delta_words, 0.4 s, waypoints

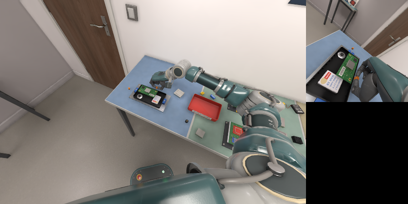R 22 532 455, -6 100 5, -88 -8 46, 1, tips 18 34 107, 19 55 109, 7 45 62, -10 43 56, -22 41 51. Base. Head -11 57. Camera 586, 0 84 55, 100 0 0

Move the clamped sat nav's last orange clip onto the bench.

R right 73 up 3 away 47 tipnear 1 close 1t501508496i501491494m500500500r500500500l501499501 B500500500
